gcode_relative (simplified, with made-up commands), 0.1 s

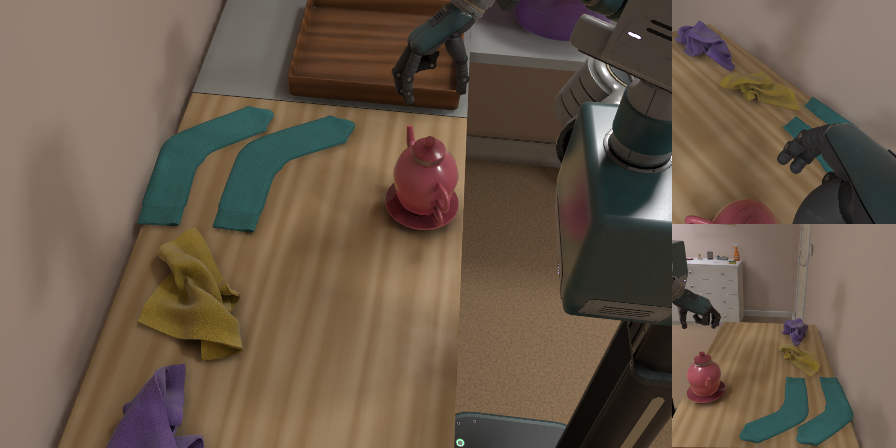R 279 -325 288, -11 26 -96, 95 30 -3, 73, tips 15 2 125, 24 90 125, 6 90 125, -10 40 66, -21 39 60. Base. Camera 314 675 1135, 8 -63 -77, -99 -13 0

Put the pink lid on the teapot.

M2
